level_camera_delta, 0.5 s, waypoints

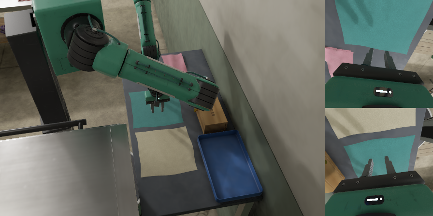R -28 1198 1039, 0 100 1, -98 0 -18, 35. L -63 1202 1220, 0 100 1, -99 0 -16, 33. Base. Camera 2126, 0 75 66, 100 0 0

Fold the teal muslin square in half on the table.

R504548491500501500500 L504547497500500500500 B500500500
